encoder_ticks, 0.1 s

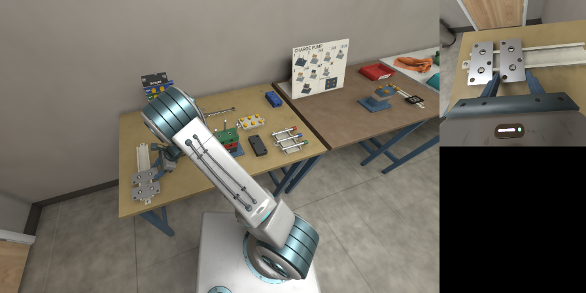R joints -55 52 -18 108 95 54 32, 369 462 24, -25 66 -71, 93 36 0, 57. Torso joints 531. Base. Camera -3 153 733, 59 2 -80, 3 -100 0
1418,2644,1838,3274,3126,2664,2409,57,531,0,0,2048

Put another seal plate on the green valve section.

1420,2600,1827,3280,3082,2669,2452,47,531,0,0,2048
